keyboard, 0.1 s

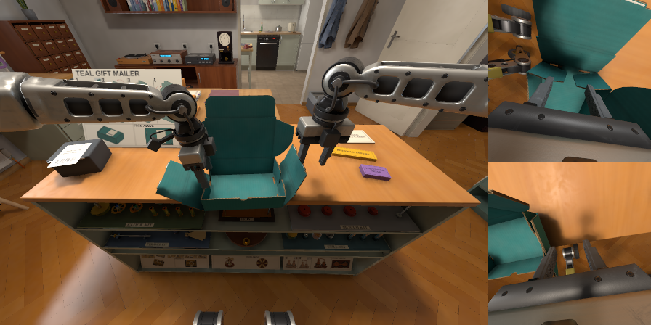R 185 294 335, 0 100 0, 100 0 4, 50. L -107 336 324, 11 99 1, -4 -1 100, 62. Base. Head 0 42. Camera 413, 0 67 74, 100 0 0

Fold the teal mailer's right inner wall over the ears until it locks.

L> d1 w1 x18
